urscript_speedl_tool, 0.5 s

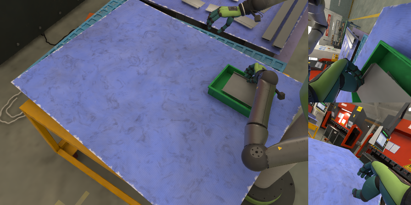R 284 856 1010, -46 88 -7, -89 -46 4, 41, tips 15 19 124, 21 75 125, 4 75 125, -12 76 122, -28 78 109. L 447 986 797, -36 87 34, -63 5 -78, 0, tips 16 -40 124, 21 -52 126, 4 -50 123, -12 -44 119, -28 -50 109. Camera 1995, -1 83 56, 100 1 0

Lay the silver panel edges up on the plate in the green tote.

speedl(in_tool([0.000, 0.000, 0.000, 0.00, 0.00, 0.00]), a=5) # right
rq_move(145) # right
set_thumb([0.000, 0.000, 0.000]) # right
set_index([0.000, 0.000, 0.000]) # right
set_middle([0.000, 0.000, 0.000]) # right
set_ring([0.000, 0.000, 0.000]) # right
set_little([0.000, 0.000, 0.000]) # right
speedl(in_tool([0.039, 0.006, 0.071, 0.36, 0.00, -0.21]), a=5) # left
rq_move(254) # left
set_thumb([-0.001, 0.000, 0.003]) # left
set_index([0.000, 0.000, 0.000]) # left
set_middle([0.000, 0.000, 0.000]) # left
set_ring([0.000, 0.000, 0.000]) # left
set_little([0.000, 0.000, 0.000]) # left
